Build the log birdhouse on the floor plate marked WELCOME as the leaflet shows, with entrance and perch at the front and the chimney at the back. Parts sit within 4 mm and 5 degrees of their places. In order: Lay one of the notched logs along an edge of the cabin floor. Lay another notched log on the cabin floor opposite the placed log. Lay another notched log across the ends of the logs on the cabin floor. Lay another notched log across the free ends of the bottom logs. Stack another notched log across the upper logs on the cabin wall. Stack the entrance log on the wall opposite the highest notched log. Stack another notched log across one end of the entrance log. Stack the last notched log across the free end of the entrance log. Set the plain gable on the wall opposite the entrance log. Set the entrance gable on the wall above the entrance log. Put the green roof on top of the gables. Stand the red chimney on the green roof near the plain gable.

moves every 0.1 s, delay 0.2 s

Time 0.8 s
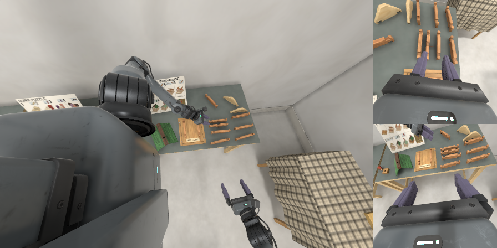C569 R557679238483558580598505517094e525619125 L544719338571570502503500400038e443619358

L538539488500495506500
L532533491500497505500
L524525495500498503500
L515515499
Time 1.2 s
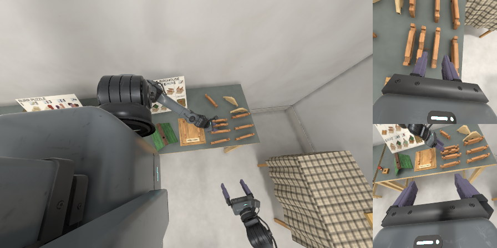C569 R557679238483558580598505517094e525619125 L560736332565576506510500401038e458635344

hold
L500501501
hold
hold
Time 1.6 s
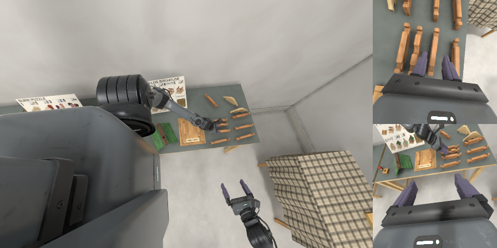C569 R557679238483558580598505517094e525619125 L564740331564577507511500401038e463638340

L505506501
L513517503
L519525502
L520527503
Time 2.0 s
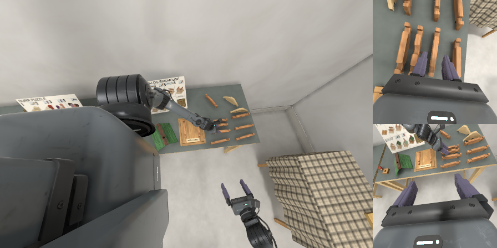C569 R557679238483558580598505518094e524618126 L565743333564577507511500401038e465639338

L517524503
L513518502500499501500
L508511501
L503505501500500500500
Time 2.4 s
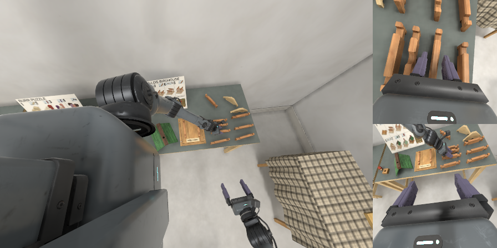C569 R557679238483558580598505517094e525619125 L574753333564577507511500401038e478642329

hold
hold
hold
hold
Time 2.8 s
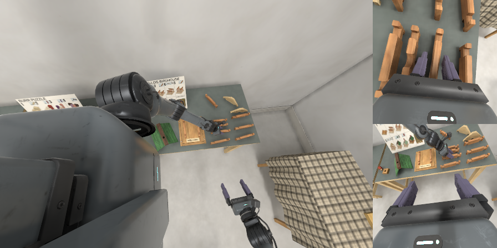C569 R557679238483558580598505518094e524618126 L574755334564577507512500401038e482642326

L500500500500500500462
hold
hold
hold
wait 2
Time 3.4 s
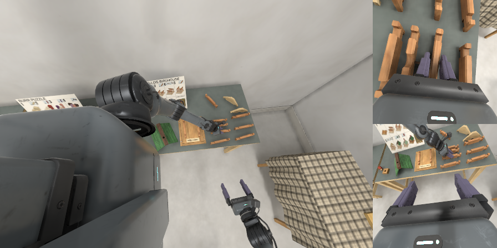C569 R557679238483558580598505517094e525619125 L575755333564577507511500401017e483643325

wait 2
L495489501
L488478504
L473474512
L460475515e450486533
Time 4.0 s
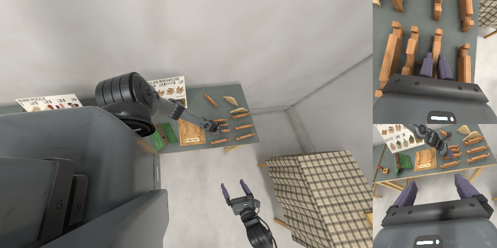C569 R558679237483558580598505517094e525619125 L574752333564577507511500401017e476642331

L450481517
L447487518
L446492519
L445496519
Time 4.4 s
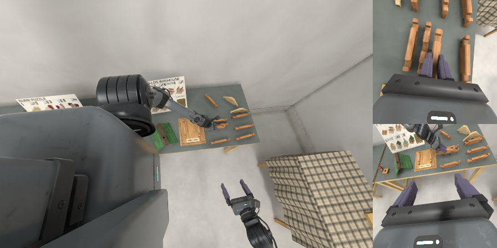C569 R557679238483558580598505518094e524618126 L554742341563577508512500401017e454634345

L445500520
L446503519
L448505518
L452507517
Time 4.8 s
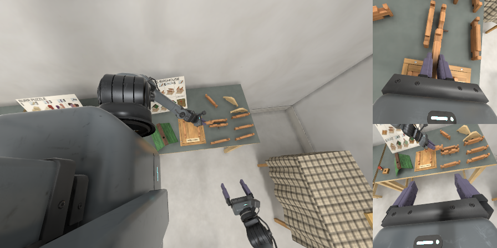C569 R557679238483558580598505517094e525619125 L531741349564577507511500401017e442625352

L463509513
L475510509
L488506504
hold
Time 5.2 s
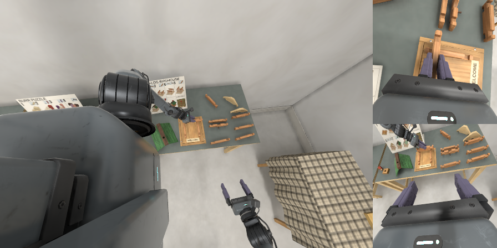C569 R557679238483558580598505518094e524618126 L511744356564577507512500401017e435622353

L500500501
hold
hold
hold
